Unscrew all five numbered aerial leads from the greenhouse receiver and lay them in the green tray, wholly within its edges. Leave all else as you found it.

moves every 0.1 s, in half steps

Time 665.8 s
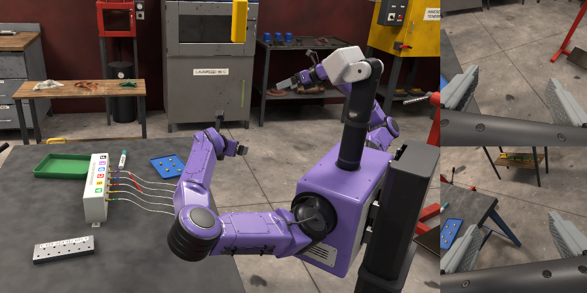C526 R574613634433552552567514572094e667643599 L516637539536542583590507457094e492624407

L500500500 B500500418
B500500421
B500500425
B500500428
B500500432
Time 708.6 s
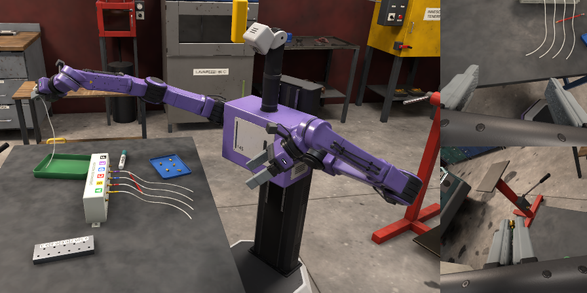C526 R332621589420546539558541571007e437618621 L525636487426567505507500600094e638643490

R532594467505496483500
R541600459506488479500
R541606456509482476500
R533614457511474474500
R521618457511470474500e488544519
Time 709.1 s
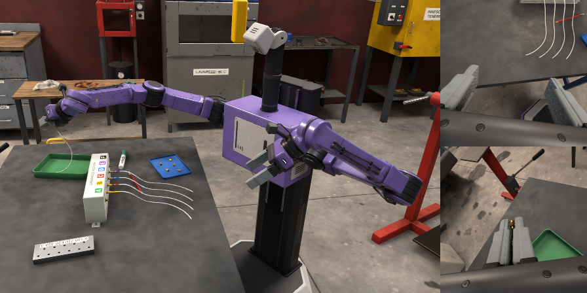C526 R340645579424556533554527580007e434624626 L525636487426567505507500600094e638643490

R510622460511466474500
R500620465509464476500
R494616472511462477500
R492610479514464480500
R495604485518464481500
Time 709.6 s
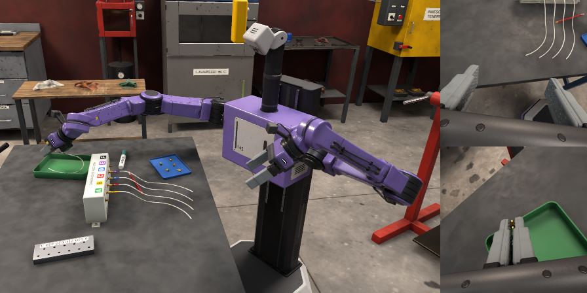C526 R340671573428567518533510594007e432635628 L525636487426567505507500600094e638643490

R501592490519468482500
R504560493514478488500
R503526497507490496515
R501504499501496499500
hold
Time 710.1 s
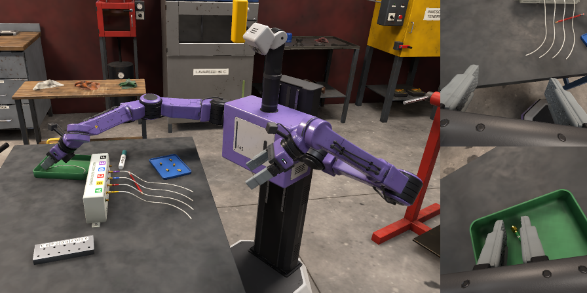C526 R340682571431570515521500598022e432639628 L525636487426567505507500600094e638643490

hold
hold
R500500500
hold
hold
R508470500
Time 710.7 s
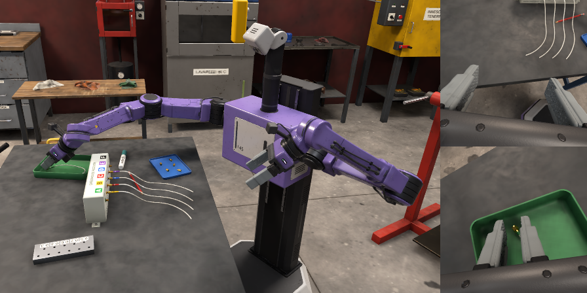C526 R340681571431571514521500598022e432639628 L525636487426567505507500600094e638643490

R517438502497498500503
R529416508492492500500
R537416510483484500500
R543422516476476499500
R546424516472472501500
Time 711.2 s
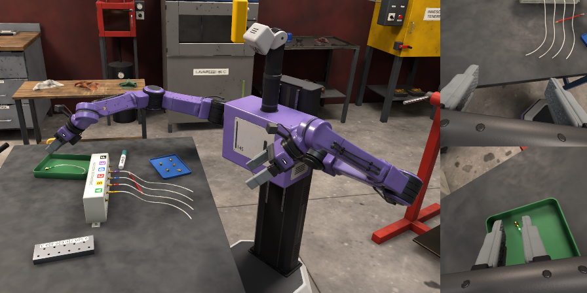C526 R347664573430571499510511599025e432633641 L525636487426567505507500600094e638643490

R553426514470470499500
R560426507469470501500
R573434487469470501500
R582442465468474502500
R590464439472482501500
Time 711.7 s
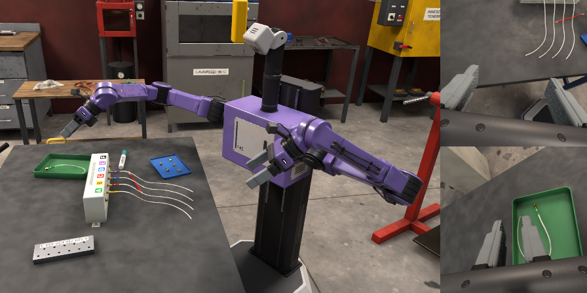C526 R363649571432565467488535593025e437634660 L525636487426567505507500600094e638643490

R593482422476490502500
R592496411480494501500e492502482 L500500500
R591502407483498500500e488504472
R588506407483500500500
R589506405483500500500
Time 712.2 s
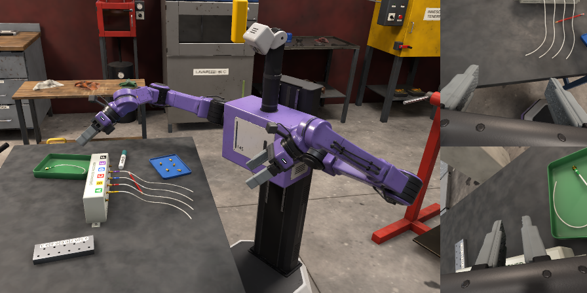C526 R382648553432559457485547587025e436635657 L525636487426567505507500600094e638643490

R588504407483500500500
R588504407484498502500
R588504407484498502500
R589506405483500503500
R589512408483500503500
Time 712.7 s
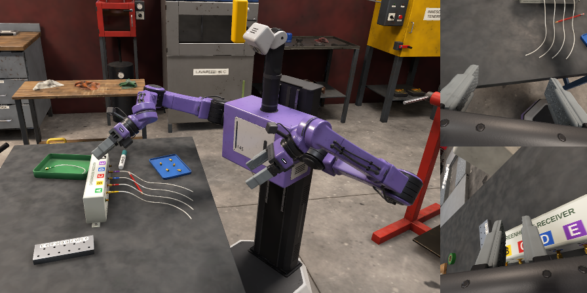C526 R404649530431551449485559579025e433632642 L525636487426567505507500600094e638643490

R587522417482502505500 L501500499
R576546443480506506500e495518441
R563570468479510511500
R545586493481512512500
R530582506483512512500
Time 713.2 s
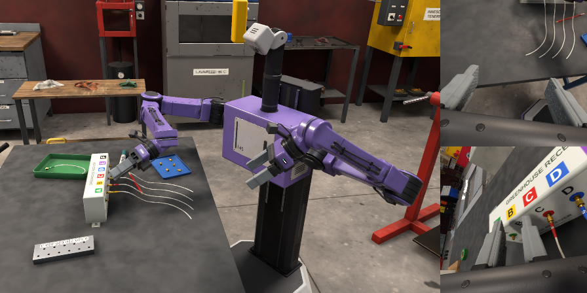C526 R419662520425539446485569571025e432636629 L525636487426567505507500600094e638643490

R516556509 L499500501
R507526507
R501506501499500501500
hold
hold
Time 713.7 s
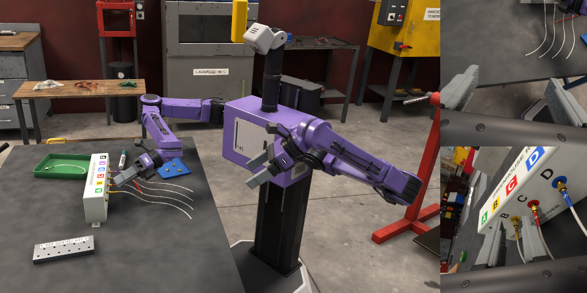C526 R420668521423535447485571569025e432639628 L525636487426567505507500600094e638643490

R491514486484500496500
R484526474467502491497
R481534465460502490500
R483528465466500492500 L500500500
R488516475479498496500 L500500500
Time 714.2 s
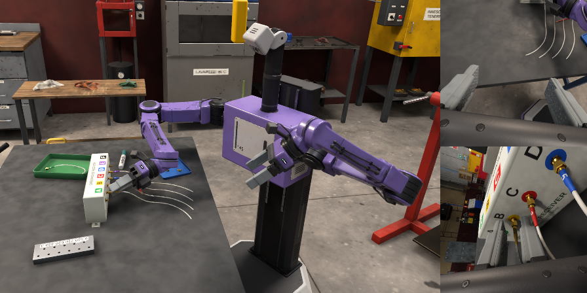C526 R417673515424527441490585552022e432645626 L525636487426567505507500600094e638643490

R493510487489498497478
R497504494
L500500500
hold
R498502496507500501500
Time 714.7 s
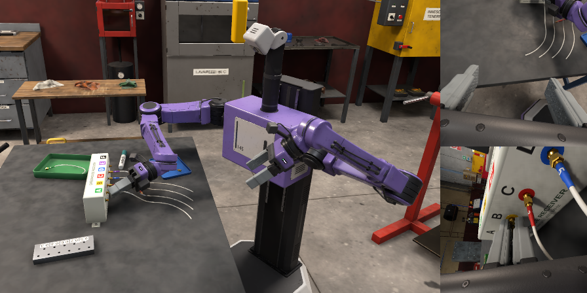C526 R416673514424525440490587549007e432647626 L525636487426567505507500600094e638643490

R497504497546500510500
R497506500590500519500
R496508502620500525500
R496508504630498529500
R496506504631498527500
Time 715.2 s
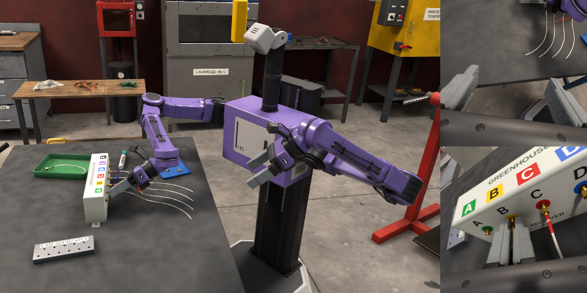C526 R416674515419546464482538591007e435633613 L526636487426567505507500600094e638643490

R495506509631498527500
R495504509631498527500
R493502510632498526500 L496500499
R495500511631500525500
R495498509624500523500
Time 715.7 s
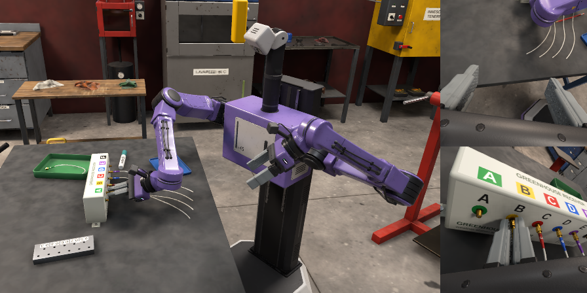C526 R416674516408535516485431570007e454619586 L526636487426567505507500600094e638643490

R496496507584500516500
R495498506534500505510
R496504504467500491500
R496506502413500481500
R500506497382500474500e395510602
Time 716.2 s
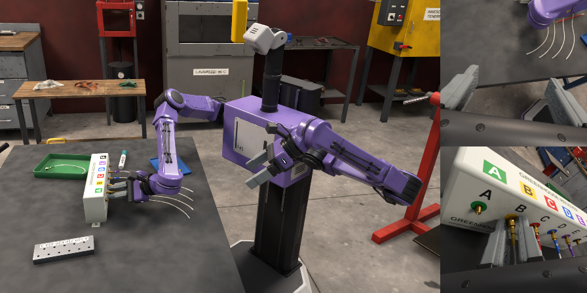C526 R415674517409538513484435575017e458619583 L525636487426567505507500600094e638643490

R503504491372500473500 L501500501
R503502489370500471500
R503500489369500473500 L501500499
R501496490369500473500
R501496493372500473500 L500500500
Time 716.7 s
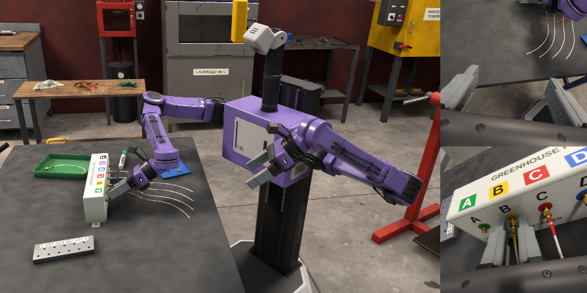C526 R416674514419547466481533592017e437630609 L526636487426567505507500600094e638643490

R501494493372500473500
R503494494379500474500
R503496497413498481500
R501498499462498494483
R500502500529500508500 L500500500
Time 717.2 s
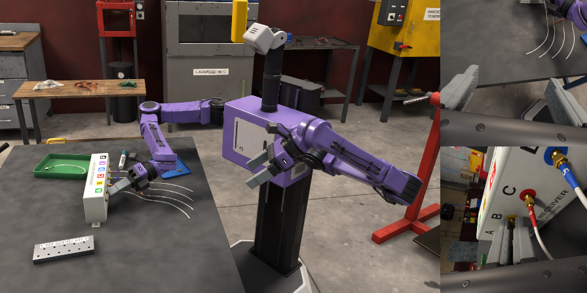C526 R416674514424527441489585552008e432646625 L525636487426567505507500600094e638643490

R500504503584500519500
R499506504618500526500
R499506507630498529500
R497504509631498527500
R499502510631498527500
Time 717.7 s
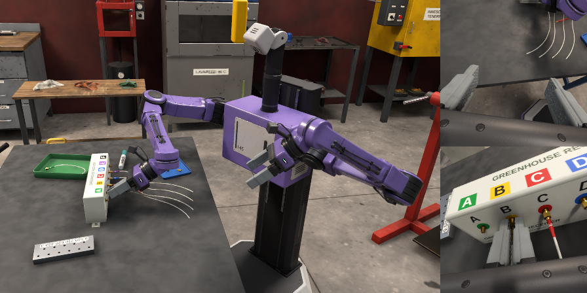C526 R416674515416550479480507598007e438628608 L526636487426567505507500600094e638643490

R497502511631500527500
R497500511631500527500 L497500500
R497498511629500526500
R499494510622500525500
R499494507584500516500
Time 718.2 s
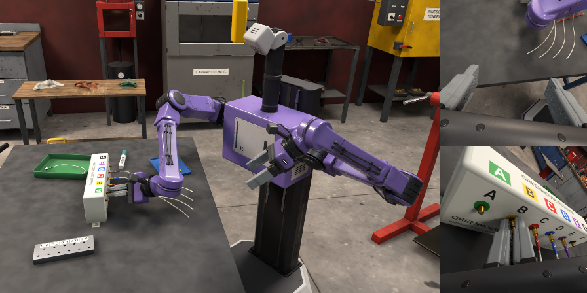C526 R416674517407529522488419557007e459619581 L525636487426567505507500600094e638643490

R499496504534500505510
R500502503466500492500
R500506500415500483500e421498572
R500508494383500475500 L501500501
R501504490372500473500
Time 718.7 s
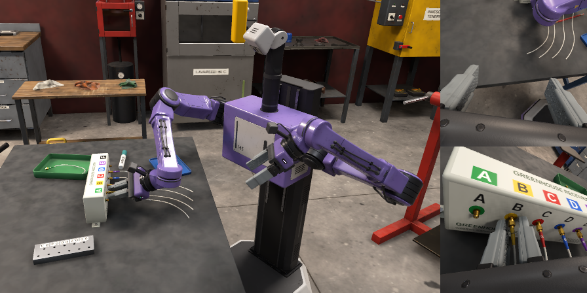C526 R416675516410544506482452586017e453619588 L525636487426567505507500600094e638643490

R501502490369500473500
R503500491369500473500
R501500490372500473500
R500498492372500473500
R501496493371500474500
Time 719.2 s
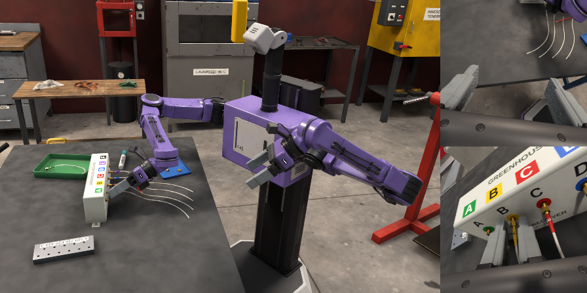C526 R416674514420543457483551584017e435634614 L525636487426567505507500600094e638643490

R501494496376500474500
R503496497413498481500
R500500500463498493483
R500504500530498509500 L499500499
R500506503584500519500
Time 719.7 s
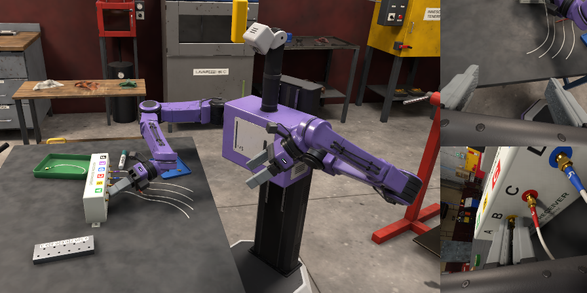C526 R416674514424529442488582556007e432645624 L525636487426567505507500600094e638643490

R500506503618500526500 L501500499
R500506506628498527500
R499506507631498527500
R499504510631498527500
R499502510631498527500
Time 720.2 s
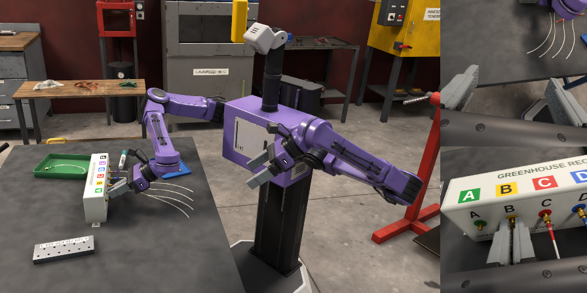C526 R416674515414549489480487597007e441625602 L526636487426567505507500600094e638643490

R497500511631500527500 L497500500
R497498511631500527500
R497496511622500525500
R499496507584500516500
R499496507541500506500
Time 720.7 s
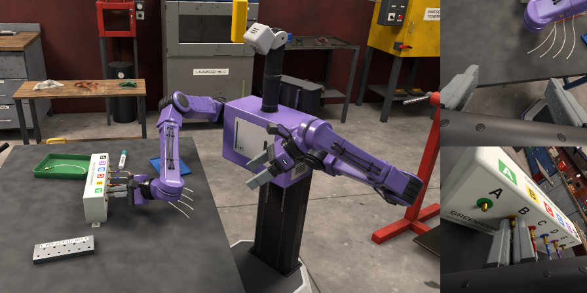C526 R416673516406526523489415551007e462619578 L526636486426567505507500600094e638643490

hold
R499498507503502500500
hold
hold
R499502504456502491510
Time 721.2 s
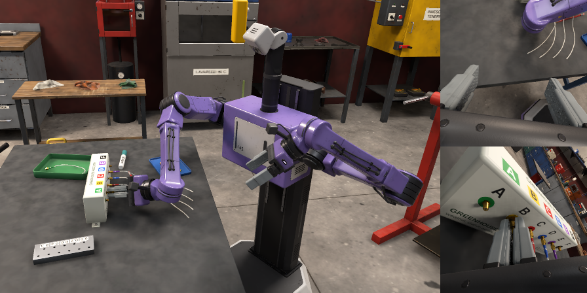C526 R416673516406526524489414550007e464619578 L525636487426567505507500600094e638643490

R500506503410502481500e420498573
R499506499378502475500
R500506492372500473500
R501504487369500473500 L500500500
R503500489369500473500
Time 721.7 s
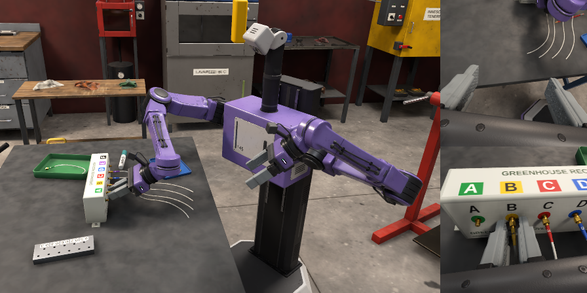C526 R416675516413549491479481596017e444623598 L525636487426567505507500600094e638643490

R503498491369500473500
R501496493370500471500
R501496493370500471500
R500494494376500474500
R501496499413500481500
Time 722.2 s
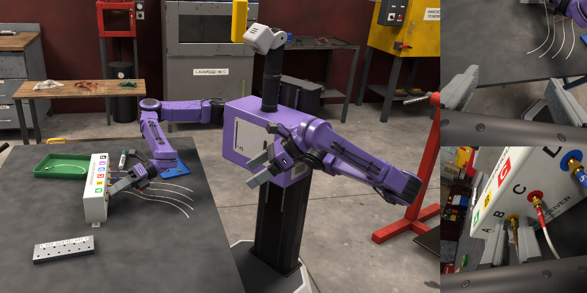C526 R416673514423531443488580559017e432642622 L525636487426567505507500600094e638643490

R503500500463498493483
R501504501530498509500
R500504503584500519500
R499506504618500526500
R500506506628500527500
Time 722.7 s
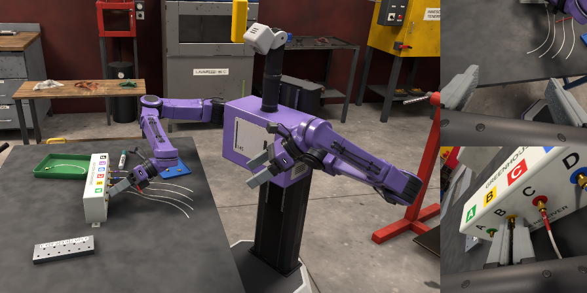C526 R416674515420544460482547586007e433637617 L526636487426567505507500600094e638643490

R499506507631498527500e551416394
R499504510631498527500
R497502511631498527500
R497500511629500526500 L497500500
R497498511629500526500
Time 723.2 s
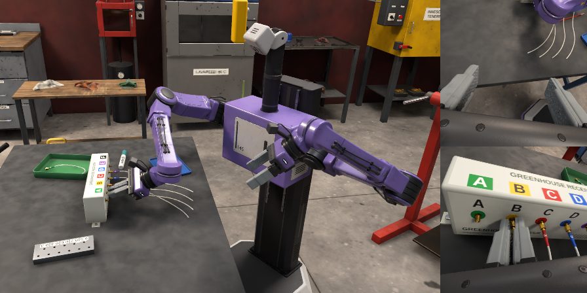C526 R416674516410542508483447583007e449620591 L526636487426567505507500600094e638643490

R497496511622500525500
R497496509584500516500
R499498507534502505510
R499502504467500491500
R499506501413500481500
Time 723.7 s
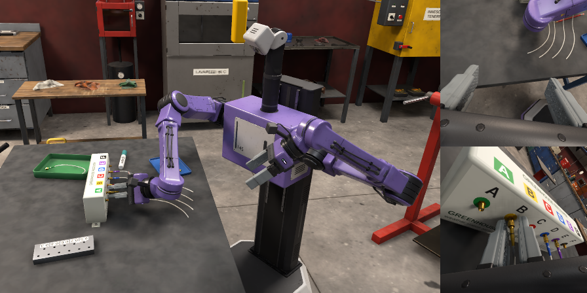C526 R416674517407532520487422561017e461619579 L525636487426567505507500600094e638643490

R501506496382500477500
R501506490372500473500 L500500500
R503504489370500471500 L501500499
R503500489369500473500
R501498490369500473500e428586619
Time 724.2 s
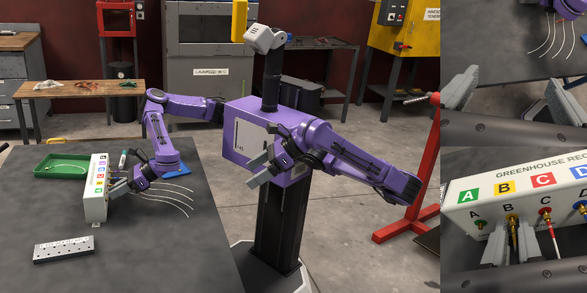C526 R416674515417550476479513597017e440625604 L526636487426567505507500600094e638643490

R500498492369500473500e444602615
R500496494370500471500
R501494496379500474500 L499500501
R503496497415498483500
R501500499462498494483
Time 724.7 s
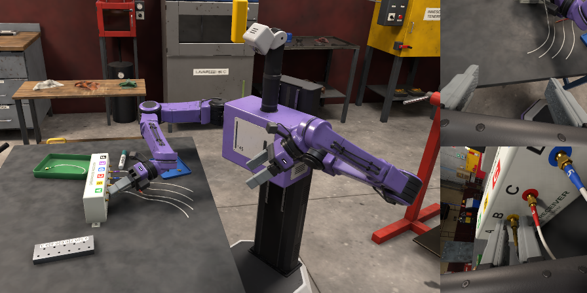C526 R416673514424527441490585552017e432645625 L525636487426567505507500600094e638643490

R499504501529500508500
R499506504584500519500
R497506506618500526500
R499506507630500529500
R497504509631500527500
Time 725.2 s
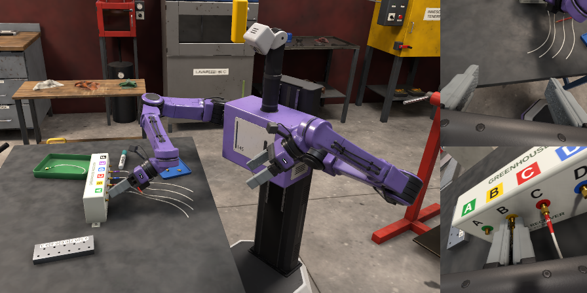C526 R416674515418548469480528594007e435633613 L526636487426567505507500600094e638643490

R496504510631500527500
R497502511631498527500
R497500511629498526500
R497498511629500526500
R497496511622500525500
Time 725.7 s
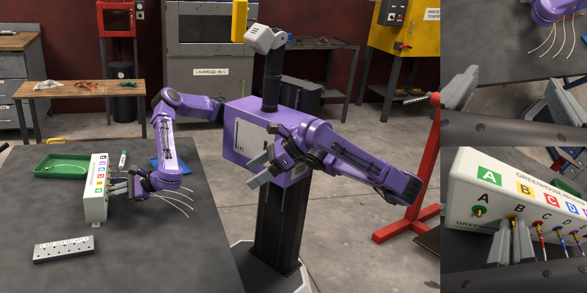C526 R416674516408536516485430570007e454619586 L526636487426567505507500600094e638643490

R497494509584500516500
R497496506533500506510
R499502504466500492500
R499506501413500481500
R501508496383500475500
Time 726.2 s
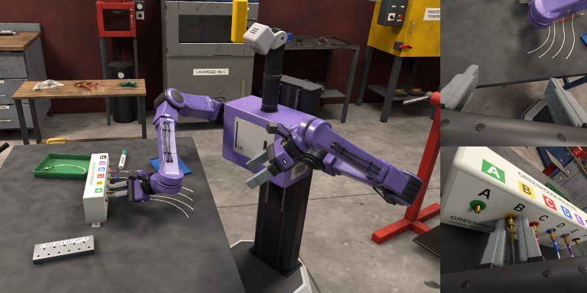C526 R416674517409538514484435575017e458618583 L525636487426567505507500600094e638643490

R501504490372500473500 L500500500
R503502489369500473500
R503500489369500473500e413572621
R501500490369500473500
R500498492370500471500
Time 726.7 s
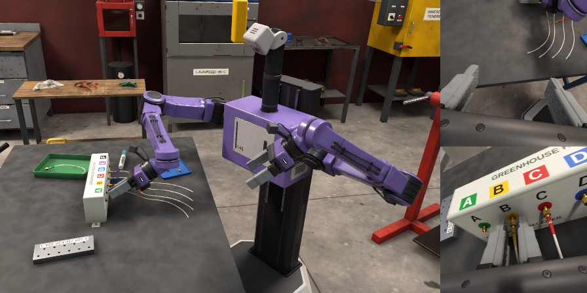C526 R416674515419547466481533592017e437630609 L526636487426567505507500600094e638643490

R498496493369500473500
R501494496376500474500
R503496497413498481500
R503500500463498493483 L497500500
R500504500533500509500
